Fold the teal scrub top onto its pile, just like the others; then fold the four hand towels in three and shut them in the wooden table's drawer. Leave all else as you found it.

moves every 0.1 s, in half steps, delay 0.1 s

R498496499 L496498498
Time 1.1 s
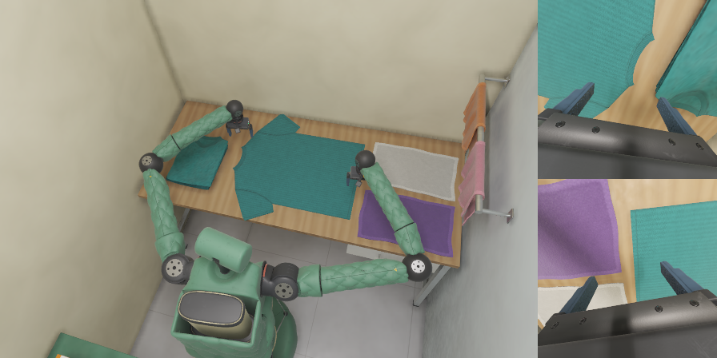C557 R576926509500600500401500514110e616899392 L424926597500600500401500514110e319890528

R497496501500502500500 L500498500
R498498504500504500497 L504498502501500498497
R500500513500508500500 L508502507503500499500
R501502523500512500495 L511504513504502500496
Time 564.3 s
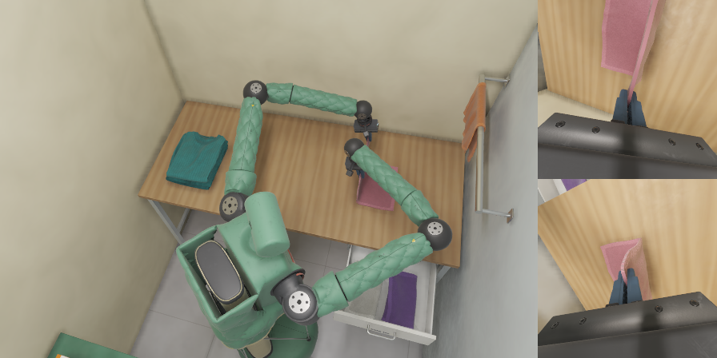C557 R572912511524597493407525526003e620843404 L588912565524597493407525526003e452830579

R470526504500500500500 L468524505
R478516502 L478514502
R486508501 L488508500
R494502499500500500500 L494502499
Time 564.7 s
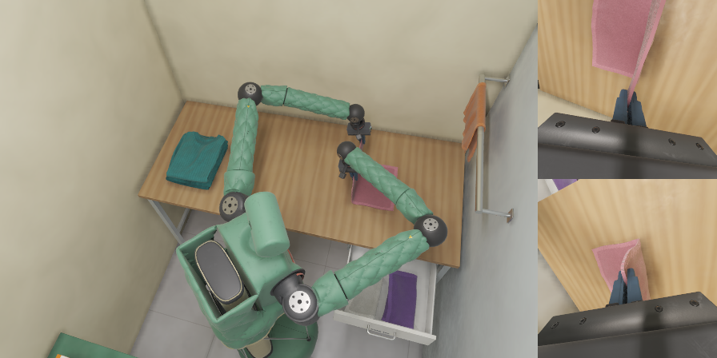C557 R569916512524597493407525526003e618846407 L584916566525597493407526526003e447833580

hold
hold
L499496497
hold
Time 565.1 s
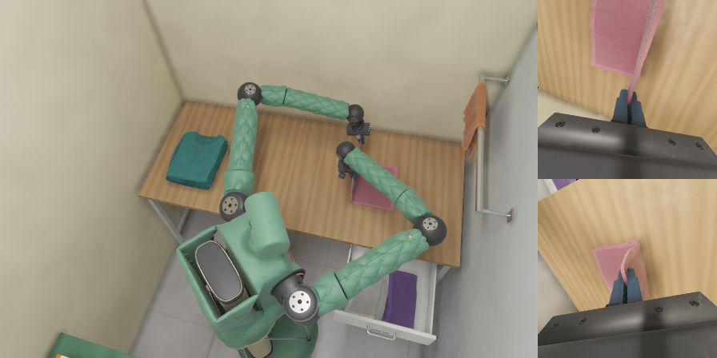C557 R568916512525597493407526526003e618846408 L584916567525597493407526526003e446833580

hold
hold
hold
hold
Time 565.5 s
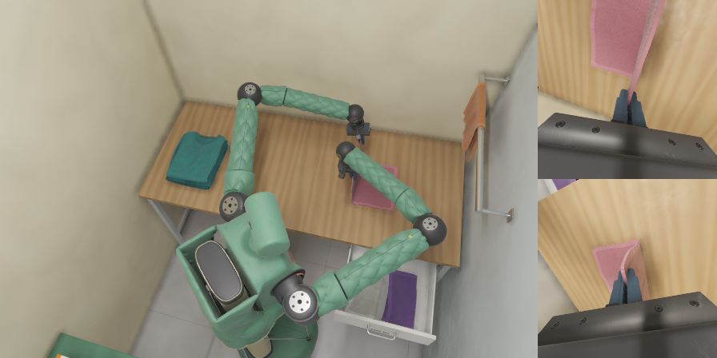C557 R568916512525597493407526526003e618846408 L584916567525597493407526526003e446833580

hold
hold
hold
hold
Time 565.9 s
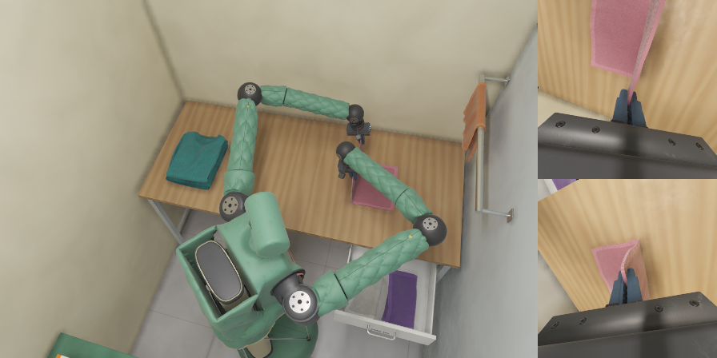C557 R568916512525597493407526526003e618846408 L584916567525597493407526526003e446833580

hold
hold
hold
R497498496
R495502497 L496500498
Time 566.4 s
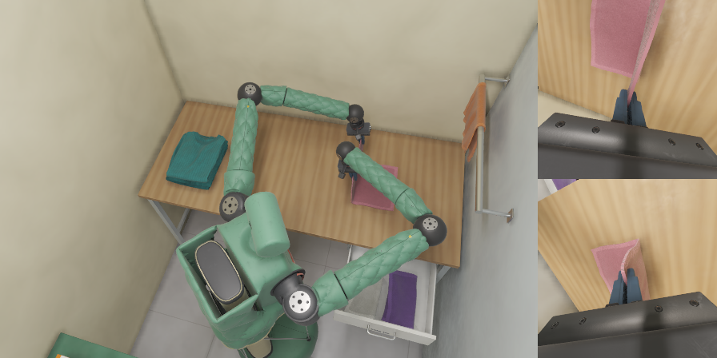C557 R568916512525597493407526526003e618846408 L584916567525597493407526526003e447833580

R491506500 L491506500
R485514503 L483514502e504510502
R479522505 L477522504e497518505
R472530505 L472530505e489544512
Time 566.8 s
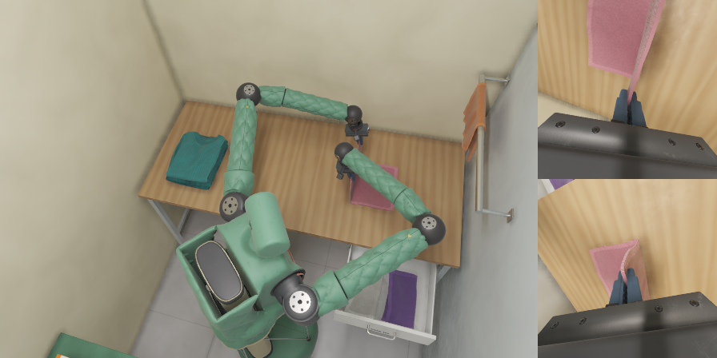C557 R565920513525597493407526526003e617848410 L581920568525597493407526526003e444835581

R464538508 L465538506500500500500e481554514
R456548510 L456548510e475546512
R448552512 L449552513e470534509
R443556512 L442556514e464534508
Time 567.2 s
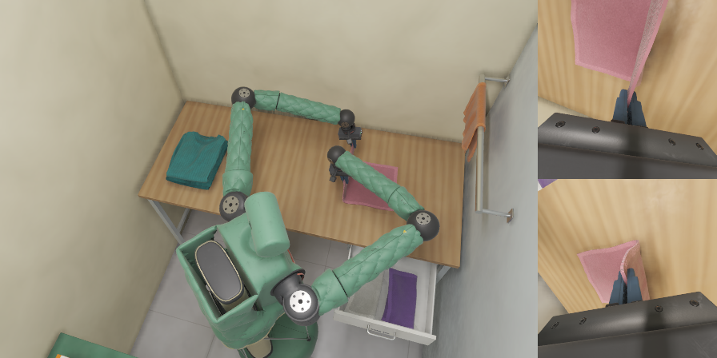C557 R555932516525597493407526526003e614854418 L570932571525597493407526526003e435843583

R437560516 L437558516e459542507
R431558517 L432556515e448558508
R426558519 L426558519e440560506
R422556521 L420556520e443544501
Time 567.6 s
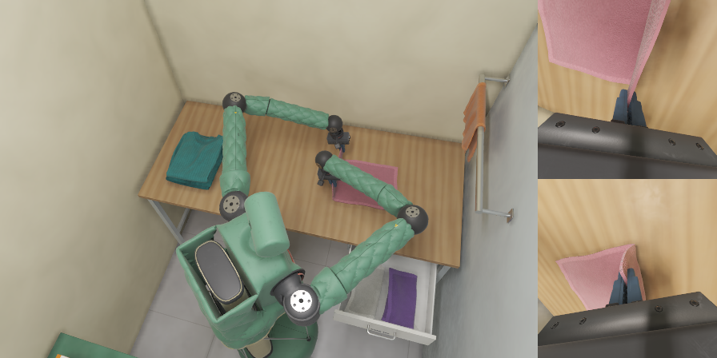C557 R539945521525597493407526526003e607862429 L555945575525597493407526526003e421854584

R418552521 L420550522
R420544520 L422544521
R426540519e451534555 L426540519
R437530516 L438530514e458522493
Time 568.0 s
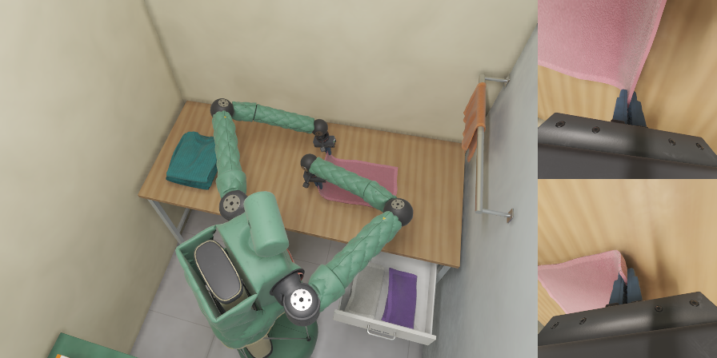C557 R523956525525597493407526526003e597870441 L538956579525596493407526526003e405861582

R450520512 L450522512e464518494
R461514508 L461512508e475522495
R468514505 L467512507
R477506505 L477506505
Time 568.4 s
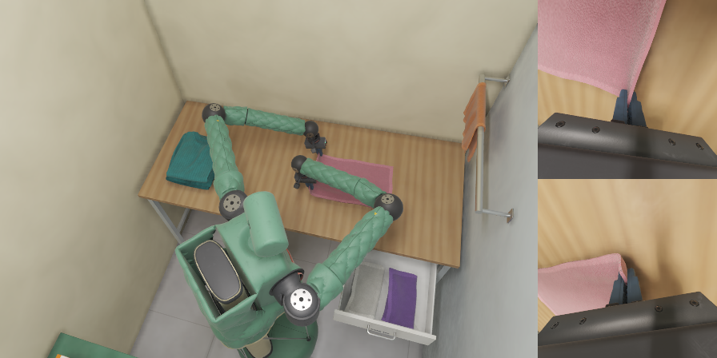C557 R514959527525597493407526526003e591872447 L530959582525597493407526526003e397865580

R485500503 L485500503
R496484498503500504500 L496482498502500505500
R508466493504500509500 L507464495502500508500
R519450490503500511500 L517450489503500511500
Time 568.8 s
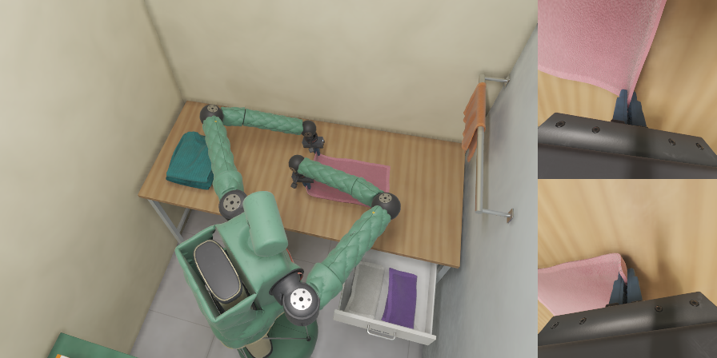C557 R514956528522597494406523526003e592872446 L529957582522597494406523526003e396865580

R524442490503500511500 L523444487503500511500
R526446489503500511500 L529444489505500512500
R529456489504500514500 L531454490504500514500
R537462486504500514500 L539460487504500514500e573470513
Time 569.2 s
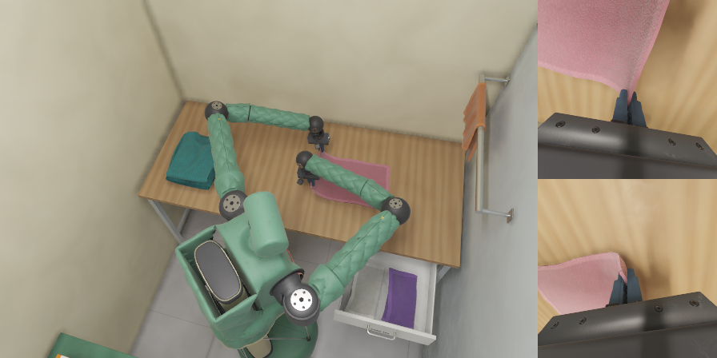C557 R521945526512599497404512527003e600870438 L536945580512599496405513527003e405861582

R546466482504500514500 L545464484504500514500
R551476482503500515500 L549474481506500515500
R553486481505500516500 L552484480505500516500
R554490480505500516500 L557490479505500516500
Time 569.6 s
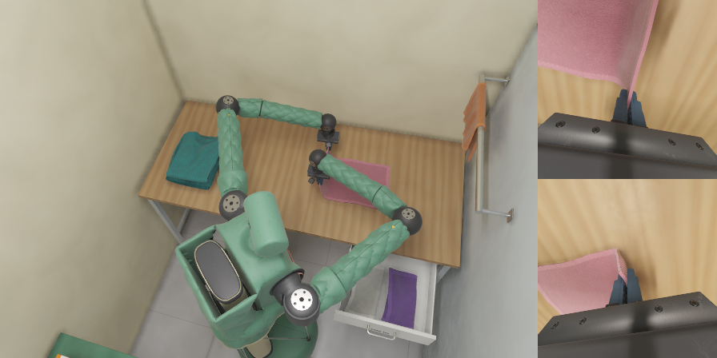C557 R531941523502600499404502527003e610872426 L546941577503600499404503527003e422854584

R556494481506500515500 L557492479506500515500
R556496481506500515500 L557496479506500515500e612480495
R554498480503500515500 L554500480505500516500
R556506481503500515500e526528448 L556504481506500515500
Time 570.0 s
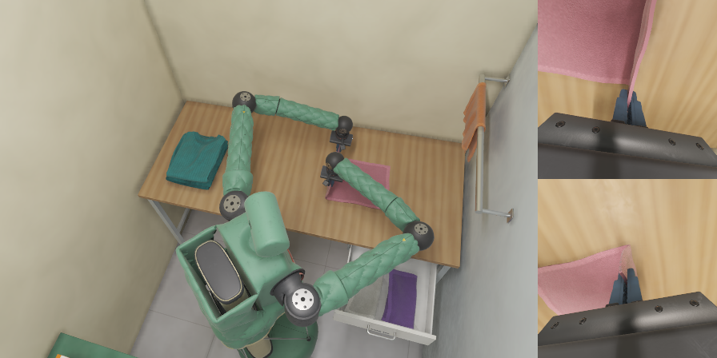C557 R544941519491600502404490527003e618877412 L559941573491600502404490527003e443849584

R553516481506500515500 L553514483504500514500
R551524482506500515500 L551524482504500514500e604506484
R551528482504500514500 L549528481504500514500e606506481
R548534483504500514500 L546534482506500515500e601514478
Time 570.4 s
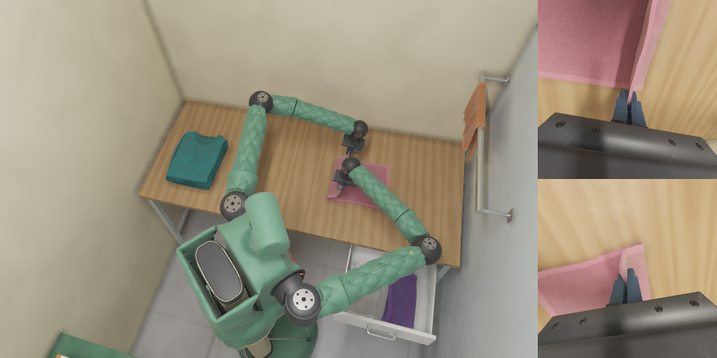C557 R556946516480598505406479526003e623883400 L571946570480598505406480527003e463849581

R541540484504500514500 L543540485505500512500e598526476
R534540487505500512500 L537536486505500512500
R526538489504500509500 L526534489503500511500
R518532492502500508500 L518530492502500508500
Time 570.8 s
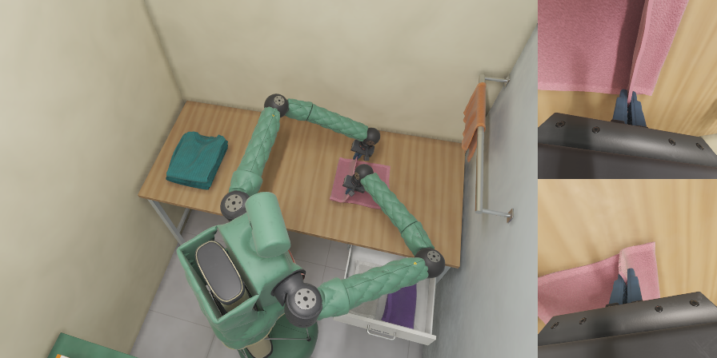C557 R564956514470595508408469525003e625892392 L580956568470595508408469526003e478853577

R513526493502500505500 L512526495
R508520493503500504500 L507520495503500504500
R506516494 L505514496
R505510496501500503500 L503510495
